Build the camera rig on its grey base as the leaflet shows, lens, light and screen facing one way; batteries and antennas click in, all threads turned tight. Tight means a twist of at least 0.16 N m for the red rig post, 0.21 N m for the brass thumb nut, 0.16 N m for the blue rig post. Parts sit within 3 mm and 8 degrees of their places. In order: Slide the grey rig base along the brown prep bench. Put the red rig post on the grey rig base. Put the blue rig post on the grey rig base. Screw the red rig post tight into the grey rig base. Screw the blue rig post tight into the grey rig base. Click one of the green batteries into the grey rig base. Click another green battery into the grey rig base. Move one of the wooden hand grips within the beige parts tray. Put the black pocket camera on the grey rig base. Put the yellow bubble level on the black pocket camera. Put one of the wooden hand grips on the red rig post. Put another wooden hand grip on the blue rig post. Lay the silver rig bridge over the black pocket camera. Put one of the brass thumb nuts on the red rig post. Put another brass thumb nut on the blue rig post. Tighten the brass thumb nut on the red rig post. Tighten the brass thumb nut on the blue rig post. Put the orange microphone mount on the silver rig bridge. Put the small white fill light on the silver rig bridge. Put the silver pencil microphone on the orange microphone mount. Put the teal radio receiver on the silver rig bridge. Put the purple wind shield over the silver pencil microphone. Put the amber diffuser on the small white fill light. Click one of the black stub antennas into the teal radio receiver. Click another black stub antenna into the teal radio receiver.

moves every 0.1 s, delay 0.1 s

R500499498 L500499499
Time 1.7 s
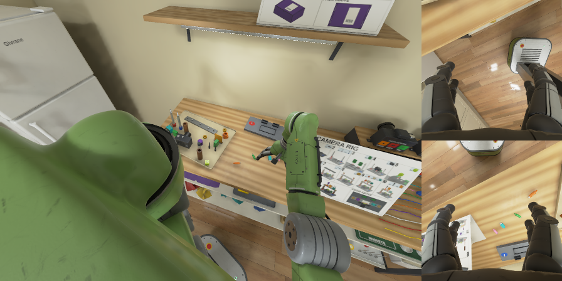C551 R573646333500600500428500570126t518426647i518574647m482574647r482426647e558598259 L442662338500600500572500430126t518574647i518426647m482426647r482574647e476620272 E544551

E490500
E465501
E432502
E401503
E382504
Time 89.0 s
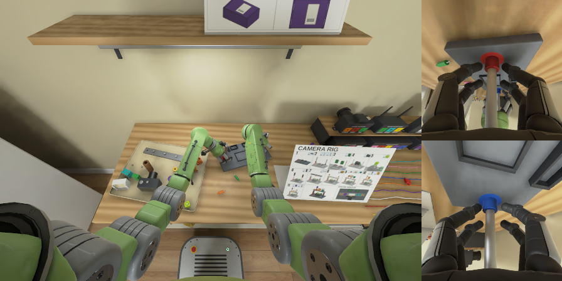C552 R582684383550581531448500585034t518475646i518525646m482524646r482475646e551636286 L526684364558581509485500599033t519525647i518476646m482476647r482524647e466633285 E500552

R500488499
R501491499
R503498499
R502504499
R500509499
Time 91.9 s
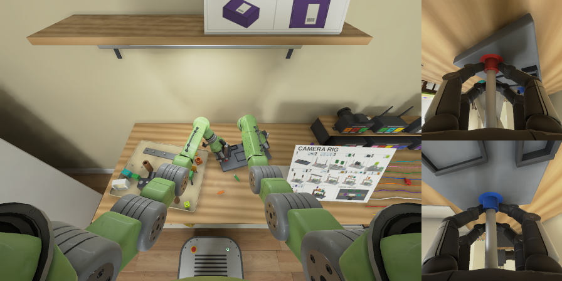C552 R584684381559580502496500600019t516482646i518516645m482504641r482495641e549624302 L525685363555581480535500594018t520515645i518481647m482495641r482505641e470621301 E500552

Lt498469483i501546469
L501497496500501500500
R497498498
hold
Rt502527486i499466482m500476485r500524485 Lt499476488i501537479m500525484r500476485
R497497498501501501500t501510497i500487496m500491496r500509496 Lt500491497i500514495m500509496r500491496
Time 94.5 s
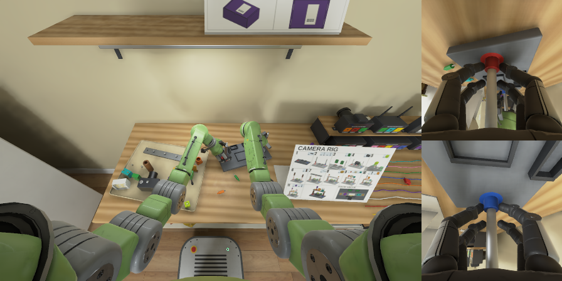C552 R583684383554581523460500592022t518480648i518518648m482514647r482486646e551633291 L525684365559581501499500600022t519518648i518480648m482486646r482514647e467630290 E500552

Rt500525486i500468481m500473483r500527483 Lt500479488i500535480m500527483r500472482
Rt501534479i500456470m500462472r500538473 Lt500469481i500546468m500536473r500461472
Ri500458472m500471480r500529480 Li500544470m500529479r500470478
R499499499500505500500t501535480i500457472m500471480r500530480 L499499500500505500500t500468482i500546470m500530480r500469479
R499499499500515500500t500534481 L499499499500515500500
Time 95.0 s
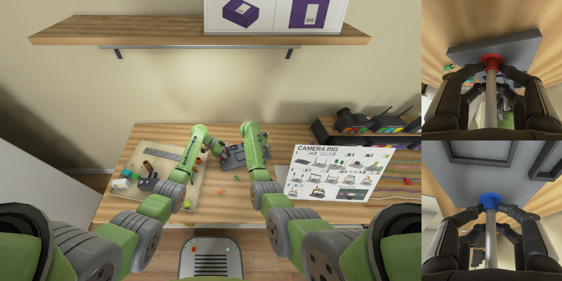C552 R583684383554581523461500592019t518481646i518517645m482504640r482495640e550633292 L525684364559581500500500600019t519517645i518482646m482495640r482504640e467630291 E500552

R499500499500522500500 L499499499500522500500t499469483
R499500499500525500500 L499500499500525500500
R500499499500522500500 L500499498500521500500i500547468
R501499499501512500500 L502498498500511500500
R502498499i500459475 L504497498501504500500t499472484i500543470
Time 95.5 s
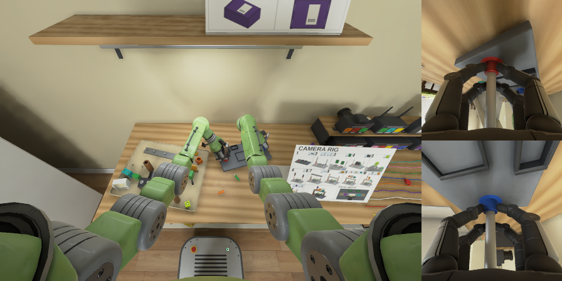C552 R584684381559581502496501600018t517480646i518515644m482504640r482495641e550623303 L525685363554581479535501594013t519513644i518484646m482495641r482504641e471619303 E500552

L504496497
hold
hold
R501499498500500500500 L500499498500500500500
R501499498
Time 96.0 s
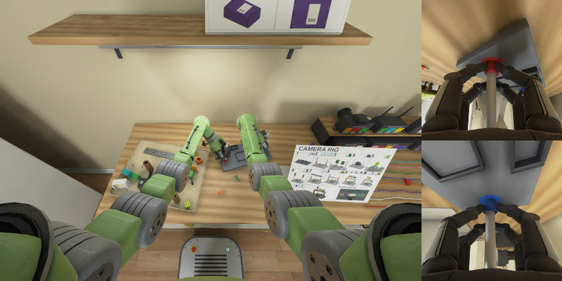C552 R583684381559581502496501600019t517481646i518515645m482504640r482495641e550623303 L524685363554581479536501593013t519513644i518485646m482495641r482504641e470619303 E500552

Rt501536480
hold
R500499498500500500500 L500499498
hold
Rm500472480r500529480 Lm500530479
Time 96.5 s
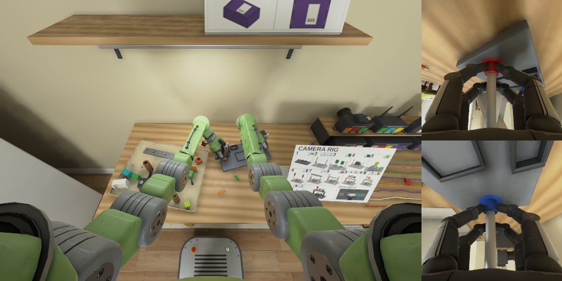C552 R583684381559581502495501600018t517481646i518515645m482504640r482495641e549623303 L524685363554581479536501593013t519513644i518485646m482495641r482504641e470619303 E500552

Rt501535479r500528479 Lm500529479r500471478
Rm500473480r500527480 Lt499473485m500528479r500472478
Rt500533481i500458473 Lm500527479
Rm500474480r500526480 Lr500473479
Rt499525488i500466482m500481486r500519486 Lt500479489i500534480m500519486r500481485
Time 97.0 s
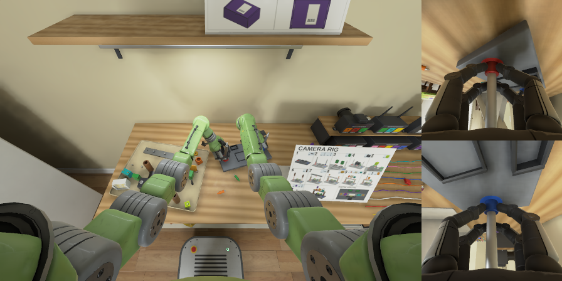C552 R583684381558581502496501600016t520484645i518515645m482504640r482495641e549623303 L524685364554582479536501593011t518514644i518487645m482494641r482504640e470619303 E500552

Rt499509497i500487496m500496497r500504497 Lt500493497i500511495m500504496r500496496
Rt500499500i500501500m500506501r500495501 Lt500501500i500498501m500495501r500506501
Rt500499500i500501500m500507501r500493501 Lt500502500i500497500m500493501r500507501
Rt500499500i500502500m500507501r500493501 Lt500502500i500497501m500493502r500507502
Rt500499500i500502500 Lt500502500i500497500r500504501
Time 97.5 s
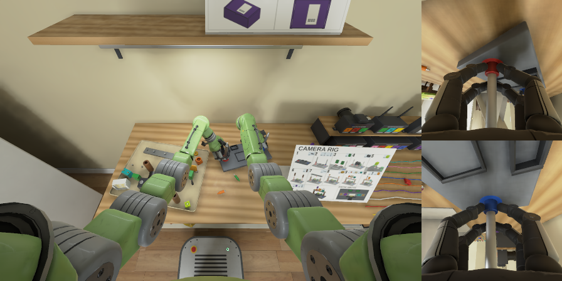C552 R583684382559581502496501600021t520481646i518517646m482510640r482490641e549623303 L524685364554581478536501593016t519516645i518484645m482490641r482509641e470619303 E500552

Rt500496500i500505500m500507502r500493502 Lt500506500i500494500m500492502r500508502
Rt499494500i500506500m500510503r500490503 Lt500508501i500492500m500490503r500511503
R501499499t499493500m500511504r500490504 Lt500509502i500493501m500490504r500512504
Rt499497501i500503501m500509504r500492504 Lt500504501i500497501m500493503
Rt500501501 Lt500500501m500496502r500505502
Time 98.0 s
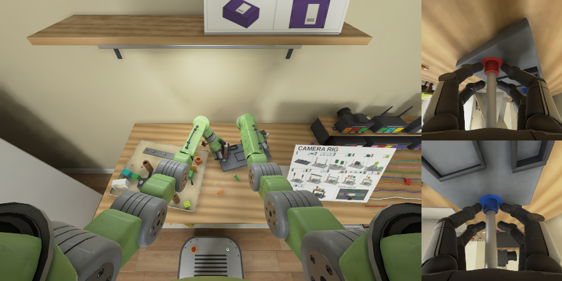C552 R583684382559581502496501600035t519473646i518524646m482523645r482477645e549623303 L524685363554581479536501593035t519526646i518475646m482477645r482523645e470619303 E500552

Rt500502501
Lm500499501r500501501
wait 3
Rm500499500 Lm500501500r500499500
R499498498501502500500 L499498498
L499498498500500499500
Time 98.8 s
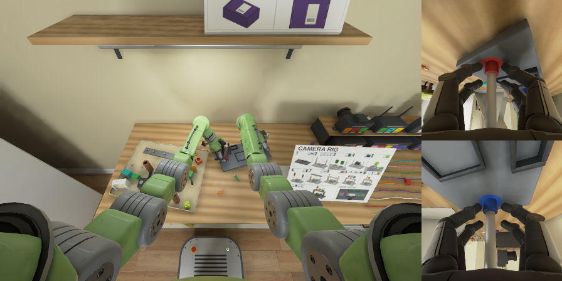C552 R583684382559581502496501600033t519475647i518525647m482525646r482475647e549623303 L524685363554581479536501593032t519524647i518476646m482475647r482525646e470619303 E500552

R499499498 L499499498
hold
hold
R500498499500485500500 L502497499501486500500
R501497500500471500500 L505495499501471500500
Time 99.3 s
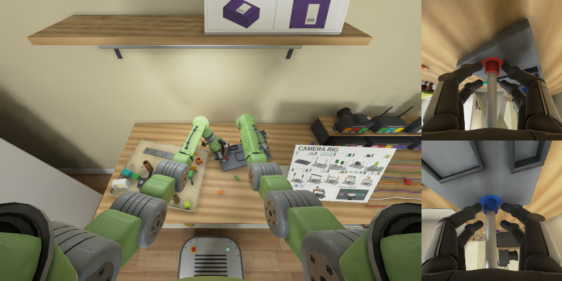C552 R583684381558581506489500599033t519475647i518525647m482524646r482475647e549626300 L524685363556581484528500596032t519524647i518476646m482476646r482524646e469622299 E500552

R501496498500466500500 L503495497500466500500
R500496498501468500500 L501496498500468500500
R500498499501480499500 L500499499500480499500
L499500500500493499500
R499501502500499500500
